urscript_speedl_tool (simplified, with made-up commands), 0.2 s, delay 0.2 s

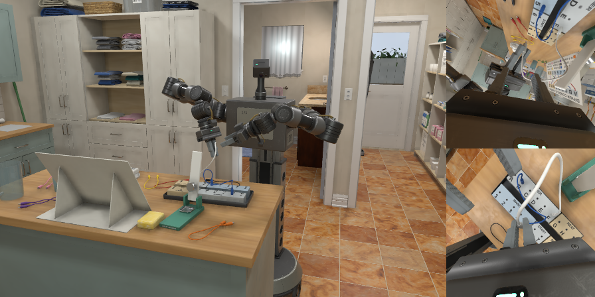R -41 435 1578, 28 93 -25, -73 4 -68, 11. L 10 366 1543, -79 47 40, -33 23 -92, 50. Base. Camera 631, 0 25 97, 100 0 0

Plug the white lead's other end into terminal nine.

right: speedl(in_tool([-0.220, 0.112, -0.046, -0.02, 0.35, 0.02]), a=5)
right: rq_move(255)
left: speedl(in_tool([-0.009, 0.141, -0.163, -0.77, -0.23, -0.29]), a=5)
left: rq_move(140)
set_base([0.000, 0.000, 0.00])
